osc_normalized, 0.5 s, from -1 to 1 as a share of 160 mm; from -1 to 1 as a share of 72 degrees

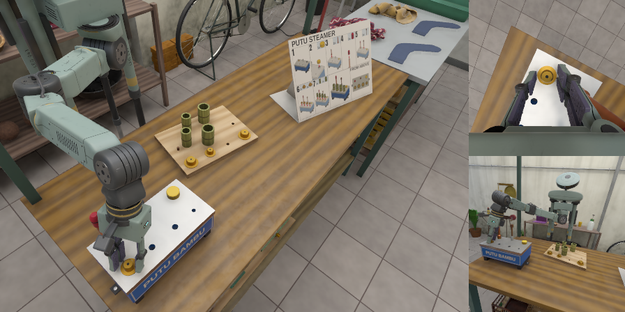R 821 -373 143, 14 -27 -95, -90 -44 0, 38. Base. Camera 1125 -448 781, -39 54 -75, 76 65 7

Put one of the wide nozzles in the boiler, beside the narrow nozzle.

[-0.039, 0.073, 0.462, 0.001, 0.000, 0.045, 0.11, 0.000, 0.000, 0.000]
